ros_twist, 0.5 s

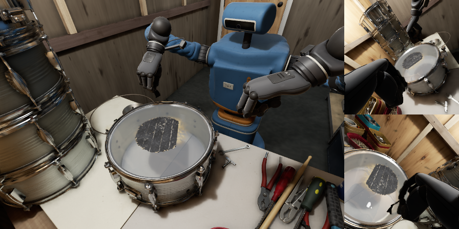R 708 -189 248, 5 -8 -100, 99 15 4, 0, tips 16 37 107, 24 47 108, 6 45 63, -14 42 56. L 730 152 277, 8 -15 -98, -49 85 -17, 0, tips 24 -44 81, 23 -47 124, 6 -44 75, -13 -40 67. Camera 1096 187 552, -62 -48 -62, -56 83 -7

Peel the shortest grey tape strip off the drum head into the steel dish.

right_twist: {linear: {x: -0.069, y: -0.207, z: -0.005}, angular: {x: -0.03, y: -0.07, z: -0.33}}
right_gripper: {position: 0.000}
right_thumb: {thumb_x: 0.000, thumb_y: 0.000, thumb_z: 0.000}
right_index: {index_x: 0.000, index_y: 0.000, index_z: 0.000}
right_middle: {middle_x: 0.000, middle_y: 0.000, middle_z: 0.000}
right_ring: {ring_x: 0.000, ring_y: 0.000, ring_z: 0.000}
left_twist: {linear: {x: 0.000, y: 0.000, z: -0.001}, angular: {x: 0.00, y: 0.00, z: 0.00}}
left_gripper: {position: 0.000}
left_thumb: {thumb_x: 0.000, thumb_y: 0.000, thumb_z: 0.000}
left_index: {index_x: 0.000, index_y: 0.000, index_z: 0.000}
left_middle: {middle_x: 0.000, middle_y: 0.000, middle_z: 0.000}
left_ring: {ring_x: 0.000, ring_y: 0.000, ring_z: 0.000}
